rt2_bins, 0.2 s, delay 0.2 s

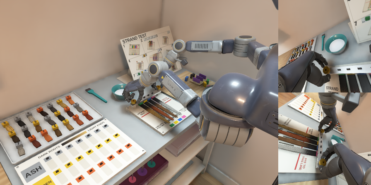R 582 -154 67, -1 0 -100, 39 92 -1, 18, tips 16 29 124, 24 63 125, 6 61 125, -10 43 56, -22 42 51. L 583 26 62, 0 0 -100, -91 -41 0, 29, tips 15 -25 124, 24 -69 125, 6 -69 125, -10 -40 66, -21 -39 60. Base. Camera -43 627 692, 58 -59 -56, -70 -72 3

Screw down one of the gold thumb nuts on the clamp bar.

0 128 128 128 128 128 128 246 128 128 128 128 128 128 128 128 128 128 128 128 128 128 128 128 128 128 128 128 128 176 128 128 128 128 128 128 128 128 128 128 128 128 128 128 128 128 128 128
